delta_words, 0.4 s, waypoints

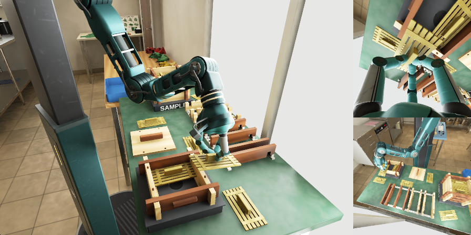R 102 404 482, 6 100 0, -34 2 94, 6, tips 0 -19 150, 6 4 147, -7 4 147. Base. Camera 562, -1 50 86, 100 2 0

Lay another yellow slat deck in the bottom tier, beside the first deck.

R left 110 down 22 near 29 tipnear 3 cw 2 tipright 7 close 6t500527482i486492490m514492490 B500500500
